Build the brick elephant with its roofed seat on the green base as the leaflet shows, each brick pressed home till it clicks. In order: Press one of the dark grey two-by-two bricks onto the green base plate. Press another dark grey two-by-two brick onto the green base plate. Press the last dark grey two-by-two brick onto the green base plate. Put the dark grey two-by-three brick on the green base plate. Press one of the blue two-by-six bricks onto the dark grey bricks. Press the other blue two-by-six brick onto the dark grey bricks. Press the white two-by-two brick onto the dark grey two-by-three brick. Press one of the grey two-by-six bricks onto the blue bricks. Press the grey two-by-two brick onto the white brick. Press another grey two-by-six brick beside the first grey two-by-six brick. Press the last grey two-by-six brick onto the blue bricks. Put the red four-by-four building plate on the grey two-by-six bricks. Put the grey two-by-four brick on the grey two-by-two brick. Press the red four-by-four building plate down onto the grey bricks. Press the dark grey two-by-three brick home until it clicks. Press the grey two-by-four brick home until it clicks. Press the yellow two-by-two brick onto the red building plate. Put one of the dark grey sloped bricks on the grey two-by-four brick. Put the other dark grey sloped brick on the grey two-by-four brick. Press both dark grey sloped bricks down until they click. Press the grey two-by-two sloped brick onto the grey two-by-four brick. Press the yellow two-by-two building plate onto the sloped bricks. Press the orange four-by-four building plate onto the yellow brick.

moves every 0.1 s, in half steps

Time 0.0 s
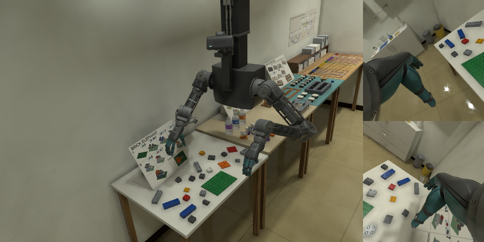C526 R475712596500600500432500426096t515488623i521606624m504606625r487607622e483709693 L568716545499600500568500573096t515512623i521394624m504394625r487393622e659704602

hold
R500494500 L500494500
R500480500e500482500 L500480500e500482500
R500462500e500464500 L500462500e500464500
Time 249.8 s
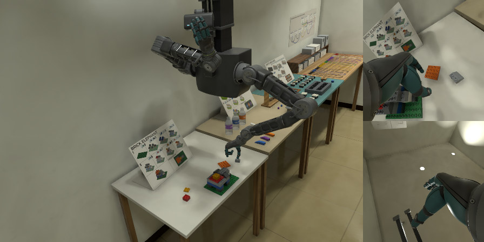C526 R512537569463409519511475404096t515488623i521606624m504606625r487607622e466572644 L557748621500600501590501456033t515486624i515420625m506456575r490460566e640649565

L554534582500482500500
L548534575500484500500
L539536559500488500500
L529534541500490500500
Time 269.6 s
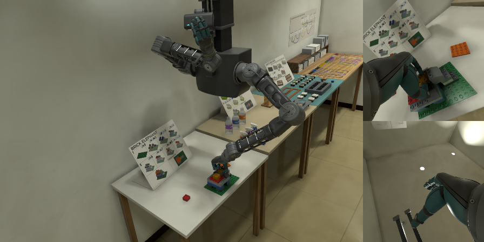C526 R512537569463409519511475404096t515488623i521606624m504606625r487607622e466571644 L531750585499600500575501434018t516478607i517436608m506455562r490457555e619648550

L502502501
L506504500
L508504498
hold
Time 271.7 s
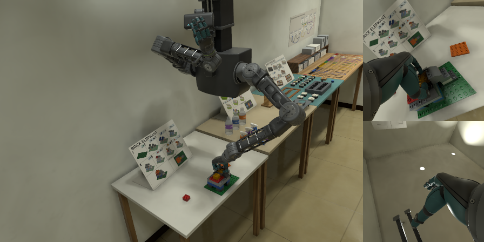C526 R512537569463409519511475404096t515488623i521606624m504606625r487607622e466571644 L532750585499600500575501434017t516477607i518435608m506455563r490457556e619649550

L501514502
L499516502m500500499r500500499
L499518502t501493498
hold
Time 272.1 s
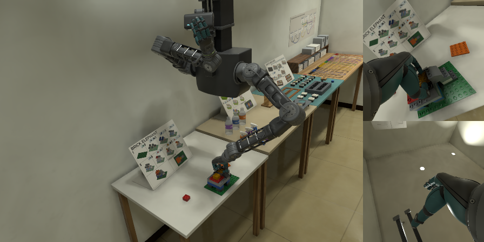C526 R512537569463409519511475404096t515488623i521606624m504606625r487607622e466571644 L532750585499600500575500434017t517477606i518435608m506455563r490457556e619649550

hold
L501514504
L501510504
hold
hold
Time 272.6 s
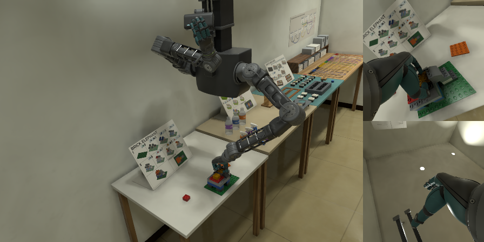C526 R512537569463409519511475404096t515488623i521606624m504606625r487607622e466572644 L532750585499600500575500433017t517477607i518434608m506455562r490457555e619649550

hold
L499504504
L501496502
L501494502
L504494499
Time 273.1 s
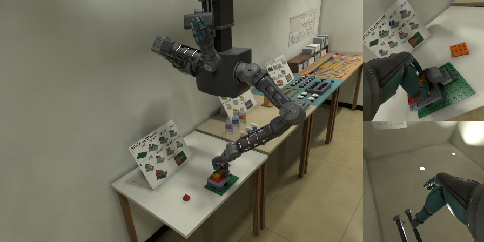C526 R512537569463409519511475404096t515488623i521606624m504606625r487607622e466571644 L532749585499600500575501433017t518477608i517435608m506455562r490457555e619648550

L501500498
hold
L500504500
hold
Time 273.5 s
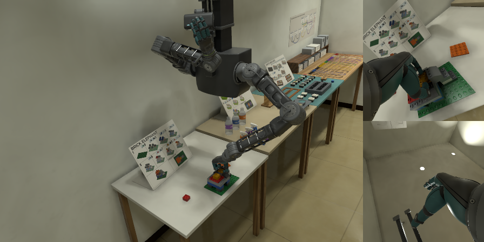C526 R512537569463409519511475404096t515488623i521606624m504606625r487607622e466571644 L532749585499600500575501434017t518477608i517435608m506455562r490457555e619648551

L501504502
hold
L501502502
hold
L502502501
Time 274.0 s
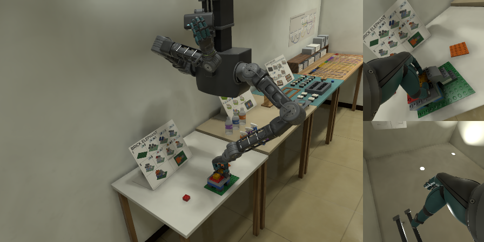C526 R512537569463409519511475404096t515488623i521606624m504606625r487607622e466571644 L532749585499600500575501434017t518477608i517435608m506455562r490457555e619648551

L504504501t499493496i502511496
hold
hold
L501504504
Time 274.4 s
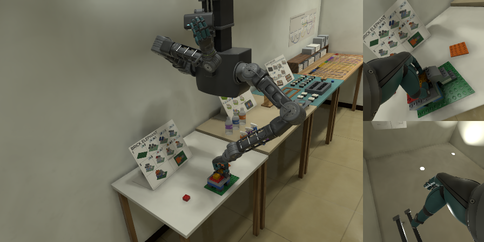C526 R512537569463409519511475404096t515488623i521606624m504606625r487607622e466571644 L533750585499600500575501434017t517476608i517434609m506455562r490457555e620648551

L498504507
hold
L500506506
L504506501
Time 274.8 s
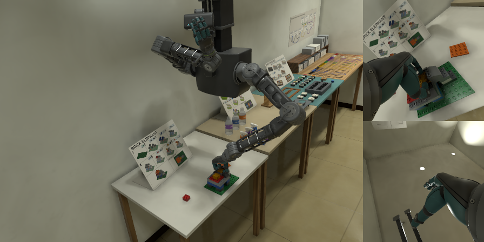C526 R512537569463409519511475404096t515488623i521606624m504606625r487607622e466571644 L532750585499600500575501434017t517476608i518435609m506455562r490457555e619648551

L506506498
hold
L505508496
L502508499
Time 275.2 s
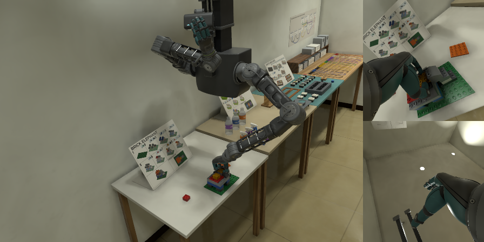C526 R512537569463409519511475404096t515488623i521606624m504606625r487607622e466571644 L532750585499600501575501434017t517476607i517434609m506455562r490457555e620648551

L500508500
hold
hold
hold
L499510498
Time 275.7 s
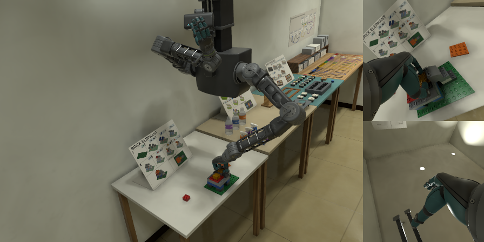C526 R512537569463409519511475404096t515488623i521606624m504606625r487607622e466571644 L532750585499600500575501434017t517476607i518434609m506455562r490457555e619648551

L499512498
L499514498
L499518498
L499520498
L499520498
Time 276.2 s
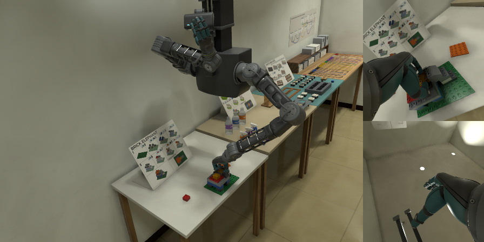C526 R512537569463409519511475404096t515488623i521606624m504606625r487607622e466571644 L532750585499600501575501433017t518476606i518434608m506455562r490457555e619649551

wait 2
L499514498
L499510498
hold
L499510498498500501500
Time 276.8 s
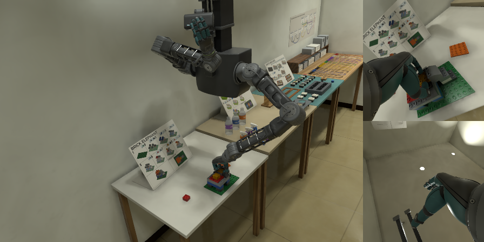C526 R512537569463409519511475404096t515488623i521606624m504606625r487607622e466572644 L532750585499600501575501433017t518476607i518434608m506455562r490457555e619649551

hold
hold
L499504498t499496499i501509497
L499500498t500498499i500503499
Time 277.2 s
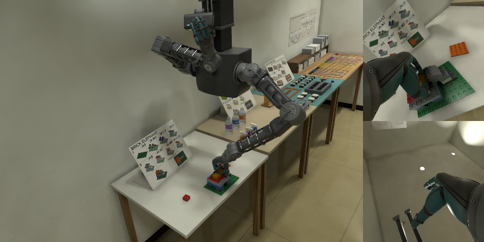C526 R512537569463409519511475404096t515488623i521606624m504606625r487607622e466571644 L532750585499600500575501433017t518476607i518434608m506455562r490457555e619649551

L499494498t500501500i500499500
L499486498t500504500i500497500
L499472498t500505500i500496500
L499464498t500502500i500495500m500501502r500501502
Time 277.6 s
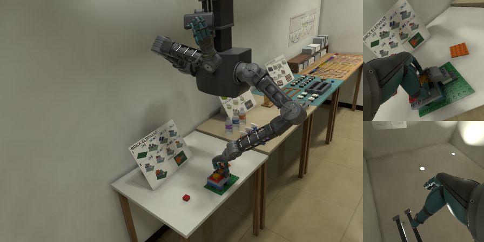C526 R512537569463409519511475404096t515488623i521606624m504606625r487607622e466571644 L532747585499600500575501433021t518479607i518431609m506455562r490457555e621647551

L500472500t499499499i499497499m500501505r500501505
Lm500501506r500502508
Lm500500506r500502506
Lm500500506r500501505
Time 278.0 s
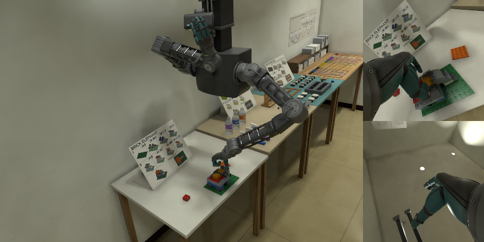C526 R512537569463409519511475404096t515488623i521606624m504606625r487607622e466571644 L532744585499600500575501433021t517478606i517428608m506456569r490459563e622645551

Lm500501505r500500503
L500502500t500489500i501511500m500501504
L501504498501500498500t500496500i501504499m500500501
L501506498i500503500m500500501r500500501
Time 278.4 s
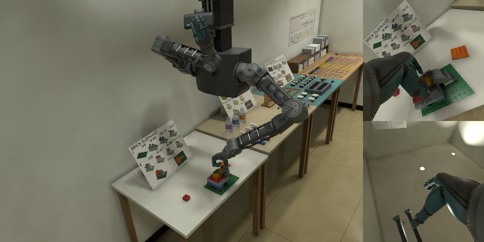C526 R512537569463409519511475404096t515488623i521606624m504606625r487607622e466571644 L533744585499600500575501433011t517472606i517435608m506457574r490459565e622645551

Lt500497500i500502499
L500504500t501496498i502509497m500500498r500500498
L500504500t501499500i501504500m500500501r500501500
L500506500t501498500i500502501m500500501r500500501
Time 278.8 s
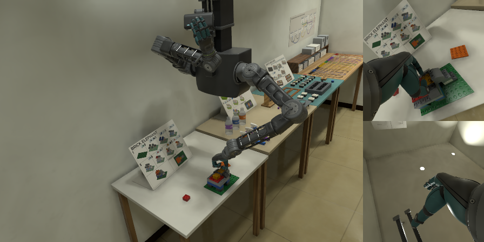C526 R512537569463409519511475404096t515488623i521606624m504606625r487607622e466571644 L533745584500600500575500433006t517470605i519440606m506457573r490460565e621646551

L501506502t500498501r500500501
L501506502t500498500i500502500
L500504500t501493497i502509496m500500497r500500497
L500508500t500499499i500502499m500500499r500500499
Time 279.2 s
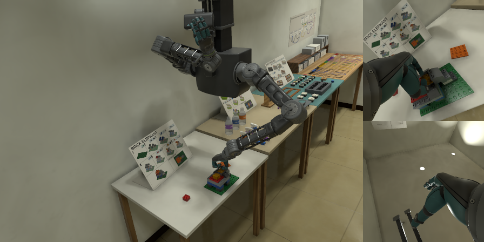C526 R512537569463409519511475404096t515488623i521606624m504606625r487607622e466571644 L533746585500600500575500433003t518467605i519441607m506457574r490460565e621646551

L502516499t500500501i499497501m500500501r500500501
L502522499m500500502
L500522500r500500501
L500524500
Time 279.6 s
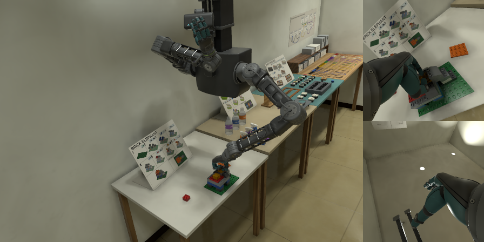C526 R512537569463409519511475404096t515488623i521606624m504606625r487607622e466571644 L533748585500600501575501433002t518466605i518440606m506457574r490460566e620648551

L500528500
L501528502t498502502i499497503e487510498
L501530502t498503504i499497505
L501532502t498501503i499498504m500500499
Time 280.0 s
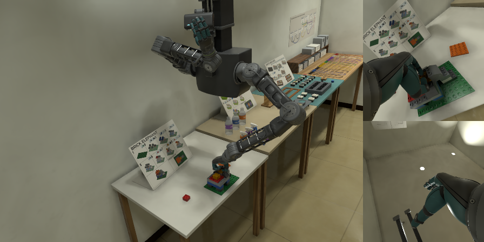C526 R512537569463409519511475404096t515488623i521606624m504606625r487607622e466571644 L532749584499600501575501433002t519466603i519440604m506457575r490460566e619648550

Lt499498502i500500503m500500498r500500498
Lt499495501i500502502m500500497r500500497
Lt499495501i500503502m500500497r500500497
L502524501i500503502m500500497r500500497
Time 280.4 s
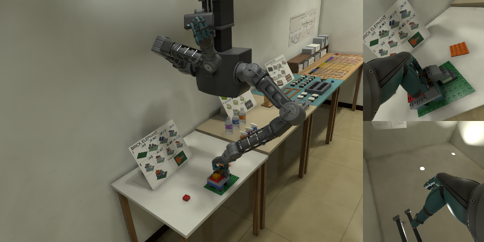C526 R512537569463409519511475404096t515488623i521606624m504606625r487607622e466572644 L532750584499600501574501433000t520464602i519441603m507457571r490460563e619648550

L504514501m500500497r500500497
L504502501i500502502m500500497r500500497
L502490501
L501474502t499500501i500501502m500500497r500499497
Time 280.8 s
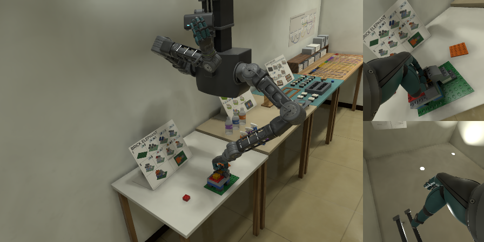C526 R512537569463409519511475404096t515488623i521606624m504606625r487607622e466572644 L533748585500600501575500433000t519461604i519443605m507457568r490460560e620648550

L500456500t499503502i500499502m500500497
L499458498t499506503i499496503m500500506r500501506
L499478498t499505502i499496502r500502507
Lr500501506
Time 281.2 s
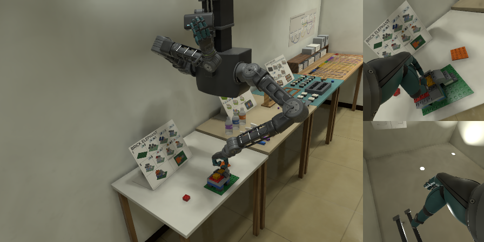C526 R512537569463409519511475404096t515488623i521606624m504606625r487607622e466572644 L533742584500600500575500433003t518466606i518439608m507457572r490461564e622644550

Lr500499503
Lm500500501
R500500500 L501498502t500505500i499496499
L503482510500502500500t499515500i498484499
L505468524500506500500t498519504i498481503
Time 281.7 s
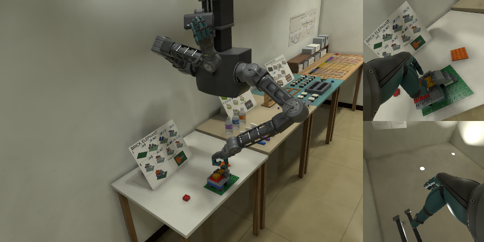C526 R512537569463409519511475404096t515488623i521606624m504606625r487607622e466572644 L533741585500600500574500433012t517472606i517434608m507457574r490460566e623644550

L512484553500516500500i498486503
L518514582500524500500
L522538602500528500500
L523544604500528500500
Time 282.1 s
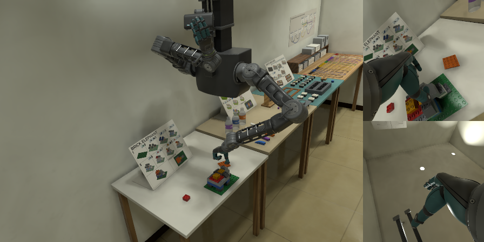C526 R512537569463409519511475404096t515488623i521606624m504606625r487607622e466572644 L536742599500600500564500423033t516487610i515420611m507457574r490460566e621647551

L523546604502528499500
L522546602500528500500
L522548594500526500500
L520548582500524500500
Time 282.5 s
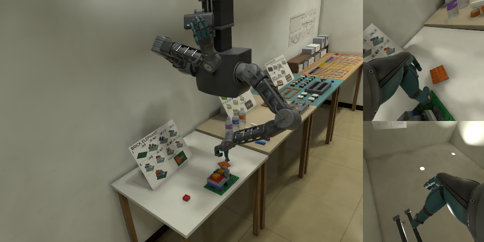C526 R512537569463409519511475404096t515488623i521606624m504606625r487607622e466572644 L540751619500600500548500413034t515487610i515420611m507457574r490460566e614658554

L516550560500520500500e462542513
L510548541500516500500
L504532520
L502514508
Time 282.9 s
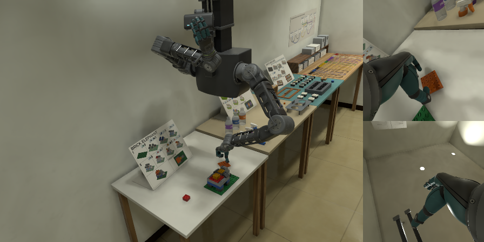C526 R512537569463409519511475404096t515488623i521606624m504606625r487607622e466572644 L542760629500600500538500408034t515487610i515420611m507457574r490460566e608665556

L500502500
hold
hold
hold
L501520498500502500500
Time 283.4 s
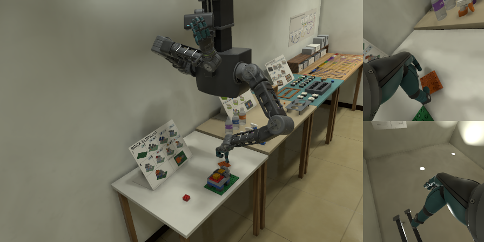C526 R512537569463409519511475404096t515488623i521606624m504606625r487607622e466572644 L542760629500600500538500408034t515487610i515420611m507457574r490460566e608665556

L501538498
L501542498
L500532500
L502522499
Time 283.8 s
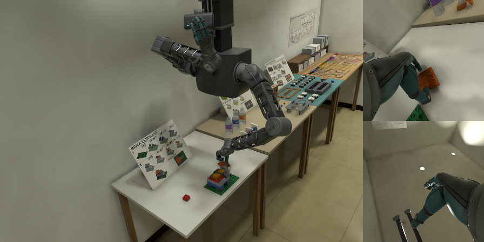C526 R512537569463409519511475404096t515488623i521606624m504606625r487607622e466572644 L542767628500600500538500407034t515487610i515420611m507457574r490460566e605668557

L500516500
L500512500
hold
Li500499501
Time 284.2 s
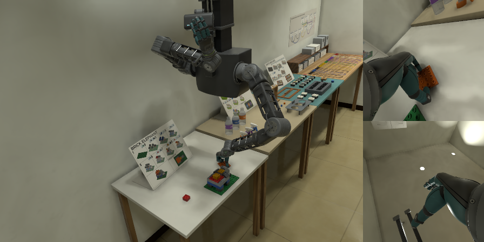C526 R512537569463409519511475404096t515488623i521606624m504606625r487607622e466572644 L542769628500600500538500407034t515487610i516420610m507457574r490460566e605669558

hold
Li499499502
Li499498502
hold
Li501504498
hold
Li500500501
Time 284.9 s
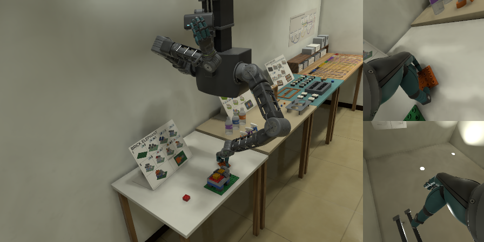C526 R512537569463409519511475404096t515488623i521606624m504606625r487607622e466572644 L543770628500600500538500407033t515488610i516422609m507457574r490460566e605669558

L499504498t500495500i500502501r500500499
Lt500494500i500502501m500500497r500500497
L499504498500500500500t500494499i500502500
Lm500500497r500500497
